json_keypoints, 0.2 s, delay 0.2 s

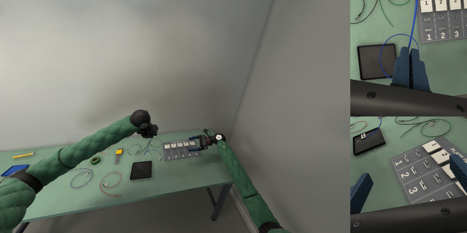R 769 -232 128, 28 90 -34, 96 -29 0, 110. L 719 41 285, 45 -12 -88, -30 -95 -2, 2. Base. Camera 153 -15 757, 85 -14 -52, -16 -99 0
{"right": {"points": [735.6, -340.1, 168.6, 706.6, -213.0, 128.0, 830.9, -251.3, 127.8]}, "left": {"points": [665.4, 56.2, 391.2, 716.1, 31.0, 284.8, 722.6, 51.8, 285.3]}, "base": [0.0, 0.0, 0.000]}

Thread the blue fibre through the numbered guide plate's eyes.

{"right": {"points": [735.4, -341.1, 168.6, 706.5, -214.1, 127.9, 830.8, -252.4, 127.7]}, "left": {"points": [661.4, -25.8, 349.0, 672.3, -40.4, 229.8, 683.2, -18.9, 230.6]}}
